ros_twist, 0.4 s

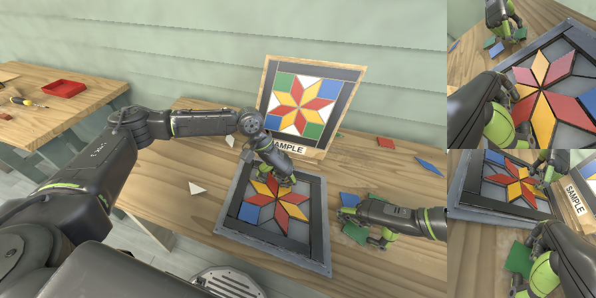R 344 -252 2, -10 6 -99, 46 89 1, 30, tips 15 16 107, 16 78 109, 7 44 73, -10 40 65, -22 39 59. L 409 -27 15, -12 1 -99, -1 100 1, 24, tips 16 -20 107, 16 -73 108, 7 -44 63, -10 -43 56, -22 -42 51. Base. Camera 97 25 475, 64 23 -73, 33 -94 0

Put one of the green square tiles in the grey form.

right_twist: {linear: {x: 0.000, y: -0.001, z: 0.001}, angular: {x: 0.00, y: 0.00, z: 0.00}}
right_gripper: {position: 0.014}
right_thumb: {thumb_x: 0.000, thumb_y: 0.000, thumb_z: 0.000}
right_index: {index_x: 0.002, index_y: -0.002, index_z: 0.000}
right_middle: {middle_x: 0.000, middle_y: 0.000, middle_z: -0.003}
right_ring: {ring_x: 0.000, ring_y: 0.000, ring_z: 0.000}
right_little: {little_x: 0.000, little_y: 0.000, little_z: 0.000}
left_twist: {linear: {x: -0.001, y: 0.000, z: 0.003}, angular: {x: 0.00, y: 0.00, z: 0.00}}
left_gripper: {position: 0.022}
left_thumb: {thumb_x: 0.000, thumb_y: -0.002, thumb_z: -0.002}
left_index: {index_x: 0.000, index_y: 0.000, index_z: -0.002}
left_middle: {middle_x: 0.000, middle_y: 0.000, middle_z: 0.019}
left_ring: {ring_x: 0.003, ring_y: 0.007, ring_z: 0.016}
left_little: {little_x: 0.003, little_y: 0.004, little_z: 0.017}
cmd_vel: {linear: {x: 0.000, y: 0.000}, angular: {z: 0.000}}
